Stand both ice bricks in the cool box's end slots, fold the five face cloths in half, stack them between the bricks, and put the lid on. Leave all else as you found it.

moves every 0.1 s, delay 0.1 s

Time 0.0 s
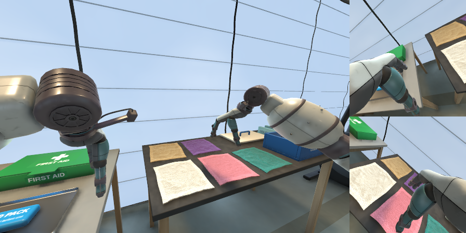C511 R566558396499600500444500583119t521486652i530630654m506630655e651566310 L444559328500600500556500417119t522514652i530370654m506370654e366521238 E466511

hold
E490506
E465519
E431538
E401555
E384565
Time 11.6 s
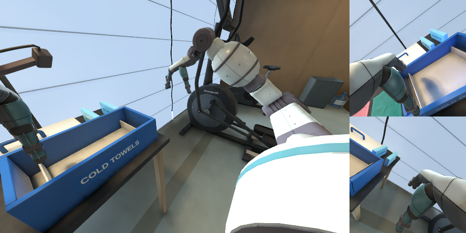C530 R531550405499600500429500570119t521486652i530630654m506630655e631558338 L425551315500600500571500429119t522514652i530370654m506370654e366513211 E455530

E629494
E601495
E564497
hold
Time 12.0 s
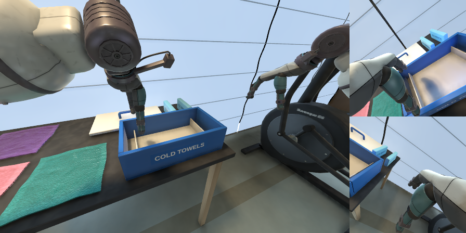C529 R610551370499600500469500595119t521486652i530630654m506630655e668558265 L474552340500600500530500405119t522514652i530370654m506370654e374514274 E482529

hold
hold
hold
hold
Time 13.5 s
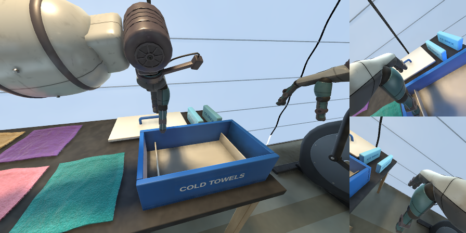C529 R626551357499600500480500598119t521486652i530630654m506630655e671558244 L487552341500600500519500402119t522514652i530370654m506370654e381514287 E489529

hold
hold
hold
hold
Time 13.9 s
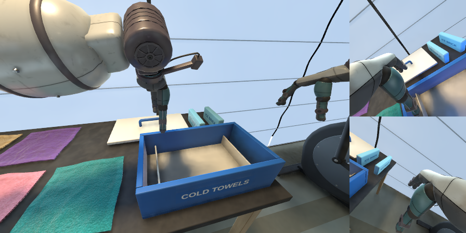C528 R626550357499600500480499598119t521486652i530630654m506630655e671559246 L487551342500600500519500402119t522514652i530370654m506370654e380514289 E489529

hold
hold
hold
hold
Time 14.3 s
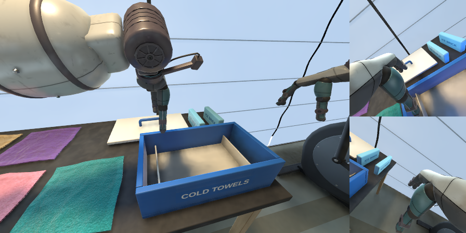C529 R626551357499600500480500598119t521486652i530630654m506630655e671558245 L487552342500600500519500402119t522514652i530370654m506370654e381514288 E489529

hold
hold
R496500501500497500500t500502500i500499500m500499500 L493500497t500499500i500501500m500501500
R492500502500493500500t500507502i500496501m500498500 L485500493500501500500m500502500
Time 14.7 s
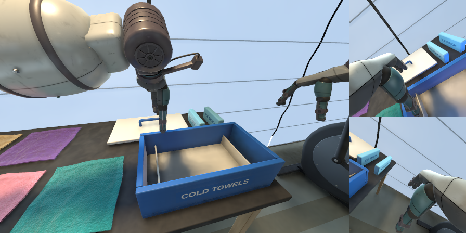C529 R625551357499600500480500598119t521486652i530629654m506630655e671558245 L487552342500600500519500402119t522514652i530370654m506370654e380514288 E489529

R486500504500488500500t500502501i500498501m500497500 L475501489500502500500t500496501i500503501m500504500
R482500506500485500500t500507502i500495501m500498500 L469502486500503500500i500503501m500502500
R480500509500483500500t500511502i500493502m500498500 L465501485500503500500t500497501e468506471
R480500510500483500500t500502500i500497500m500497500 L465501485500503500500t500497500i500502500m500502500e467505468
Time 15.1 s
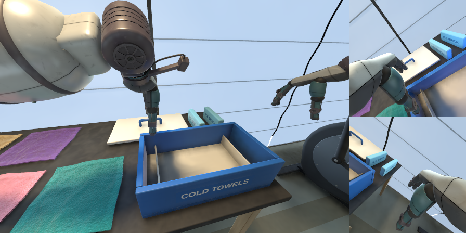C529 R621551359499600500466499594115t521491653i530626655m506628654e671554246 L478552338500600500517500401117t522510653i530373654m506373654e372517282 E489529

R479501511500483500500t500498499i500499499m500495500 L466501485500503500500t500498500m500501500
R479501512500483500500t500498500i500499500m500498500 L466501485499503500500t500492501i500504501m500503500
R478501514500483500500t500515502i500490501m500494500 L465502485499503500500t500498500i500501500m500502500
R477501516500483501500t500501499i500498500m500497500 L465501485499503500500t500497500i500504500m500505500
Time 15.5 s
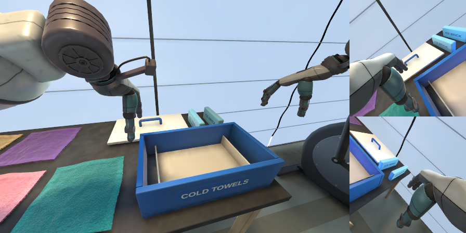C529 R612551363500600500444500583108t521494654i530621655m506624654e671541249 L464553332500600501513501401110t522506653i530376655m506374654e359520269 E489529

R477501516499482501500t500498498i500499499m500495500 L465501485500503500500m500505500e473508461
R477501517499483500500t500495498i500500499m500495500 L465501485500503500500t499497500i500503500m500505500
R476501518500483500500t500502499m500495500 L466501485500503500500i501500500m500501500
R475501519500483500500t500507501i500497500m500498500 L466502485499503500500t500490501i500505501m500503500
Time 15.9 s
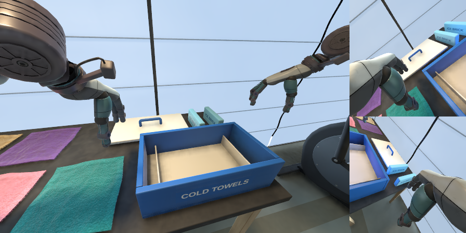C529 R601551371500600499423501564098t521498653i530616655m506617654e665517257 L448553325500600501508501400101t521502653i530381655m506381654e346525249 E489529

R475502520500483500500t500501500i500500499m500499500 L465502486499503500500t500499500i500500499m500502500
R475502521500483501500t500502500i500497500m500496500 L465501486499503500500t500498499i500503499m500505500
R475502521500483501500t500502499i500496500m500495500 L466501485500503500500t500500499i500502499m500505500e483509455
R475501522500483500500t500504500i500494500m500495500 L466501485500503500500t500497500i500506500m500505500e484508453
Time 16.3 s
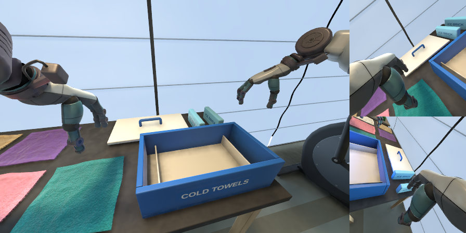C529 R591552379500600500410500543090t521502653i530613655m506613654e656506270 L434554319500600500503500400093t521498653i530384654m506384654e338530232 E489529

R474502522500483500500t500505500m500496500 L465502485500503500500t500495500m500502500e487509454
R473502523500483500500t500508500i500496500 L465501485500503500500t500488501i500508501m500503500e490509455
R473503524500483500500t501520499i500488500m500493499 L466502485500503500500t500498500i500503500m500503500
R473503525500483500500t500501500i500497500m500497500 L466502485499503500500t500497500i500503500m500502500
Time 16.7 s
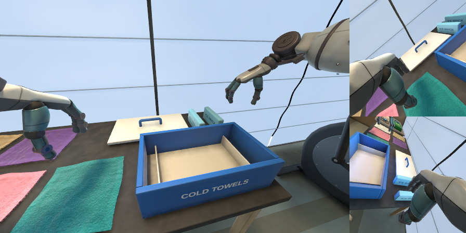C529 R580552388500600500402500520077t522510653i530607654m506608654e644500285 L420554313500600500499500400079t522490654i530391655m506389654e333534213 E489529

R472507526500483500500t500498500i500499500m500497500 L465501485t500489500i500508500m500505500
R471513528500483500500t499498500i500501500 L465501485500502499500t500499500i500502500m500503500
R470520531500483499500i500498500m500498500e459514545 L465501485500503499500t500501500i500502500m500505500
R470523532500484499500t500501500e459524545 L466501486500503500500t500499500i500502500m500502500
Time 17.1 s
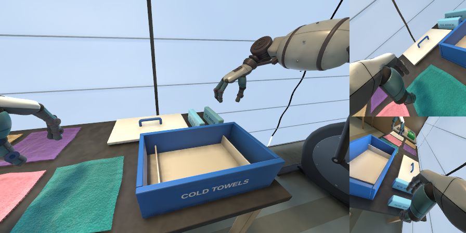C529 R569556399500600500400500496069t521514653i530603654m506604654e628501303 L406555306500600500495500400071t521486654i530396655m506393654e332537195 E489529

R475522527500487500500t500501500e466527538 L473501489500502500500t500501500i500501500
R482516520500491500500t500499500m500498500e475523526 L480501492500502500500m500501500
R491507510t500500501 L490500495m500502500
R497502503t500499500
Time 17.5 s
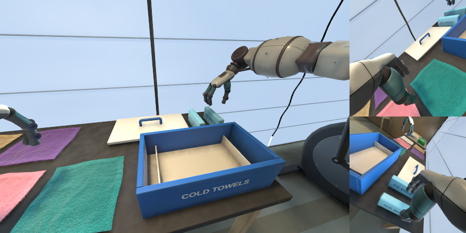C529 R559564409500600499402500479067t521515653i530601654m506602654e617510315 L396555302500600500491500400071t521487654i530397655m506395654e332539185 E489529

R501499500501500500500t500501500
R501500500
hold
R500501500t500501500i500499500m500499500
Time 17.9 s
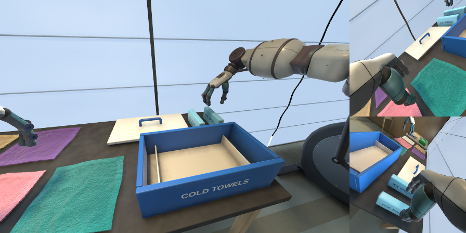C529 R559564410500600500402500479066t521515653i530601654m506602654e617510315 L395555302500600500491500400071t521487654i530397655m506397654e332539185 E489529

R500506500t500503500i500498500e503508501
R500512500t500508500i500495500m500498500e505515502
R500522500t500502500i500497500m500497500 L500500500
R500528500t500503500i500497500m500498500
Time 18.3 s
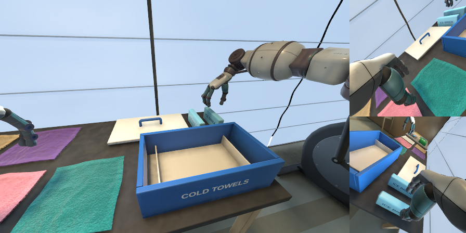C529 R559568410500600500402500479059t521520653i530598655m506600654e618515315 L395555302500600500492500400071t521487654i530397655m506397654e332539185 E489529

R500532499500499500500t501513498i500491499m500494499
R500530499t500502500i500497500m500498500
R500525499t500499500i500499500m500496500
R501518499
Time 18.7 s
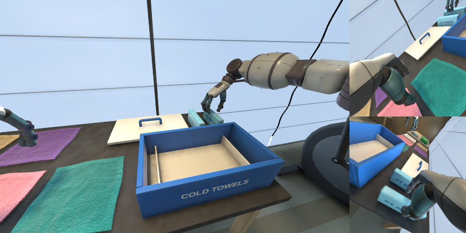C529 R559580409500600500402500478048t522525653i530592654m506596654e620520316 L395555302500600500492500400071t521487654i530397655m506397654e332539185 E489529

R500509499t500499500
hold
R499500500
hold
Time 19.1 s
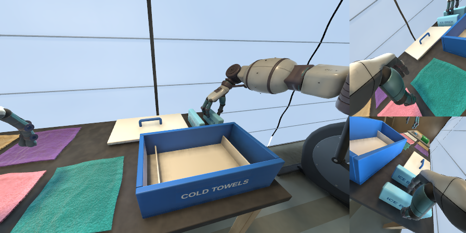C529 R559583409500600500402500478050t521523653i530593654m506594654e620521316 L395555302500600500492500400071t521487654i530397655m506397654e332539185 E489529

hold
hold
Rt500503500i500497500m500497500
R500499500t500506500i500494500m500494500
Rt500509500i500491500m500491500
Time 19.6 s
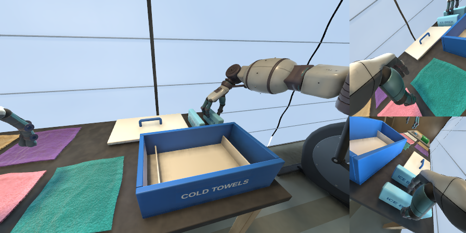C529 R559584409500600500402500478049t522523653i530593654m506593654e620521316 L395555302500600500492500400071t521487654i530397655m506397654e332539185 E489529

Rt500511500i500490500m500490500
Rt500510500i500489500m500489500
Rt500499500i500501500m500501500
Rt501509497i500495498m500499499
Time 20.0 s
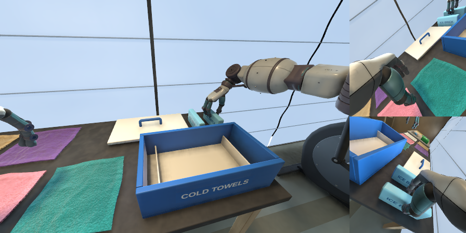C529 R559583409500600500402500478028t522533654i530582655m506582655e620521316 L395555302500600500492500400071t521487654i530397655m506397654e332539185 E489529

Rt502522493i500487495m500496497
Rt503530490i500481494m500491497
hold
Rt503529490i499480494m500490497
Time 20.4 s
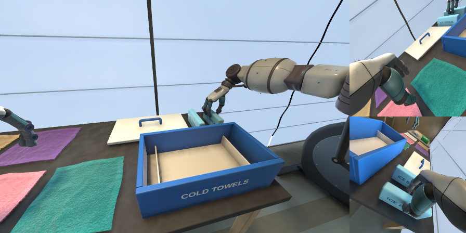C529 R559583409500600500402500478026t522535652i530581654m506582654e620521316 L395555302500600500492500400071t521487654i530397655m506397654e332539185 E489529

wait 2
R500492500
R500483500
R500469499
R500459497500501500500
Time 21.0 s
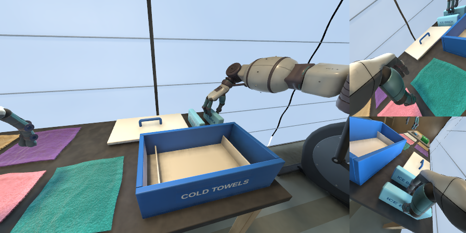C529 R559581409500600500402500478026t522535652i529581654m506582654e620520315 L395555302500600500492500400071t521487654i530397655m506397654e332539185 E489529

R500455495
R501457492
R501460489
R502462485
